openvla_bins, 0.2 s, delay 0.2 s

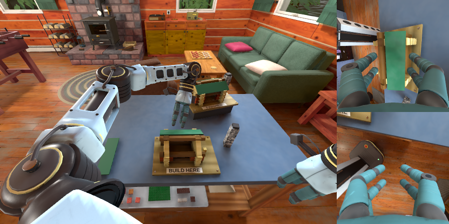R 330 201 349, 0 74 67, 98 -14 15, 31, tips 19 -24 131, 19 24 131, -19 24 131, -19 -24 131. L 41 42 582, -23 97 12, 2 -12 99, 65, tips 18 41 131, 19 -41 131, -19 -42 131, -19 41 131. Base. Head 40 42. Camera 574, 0 -74 -67

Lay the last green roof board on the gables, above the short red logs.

128 128 128 128 128 128 70 128 128 128 128 128 128 128 128 128 128 128 128 104 133 128 133 157 129 150 128 128 128 128 128 128 128 128 128 128 128 128 128 128 128 128 128
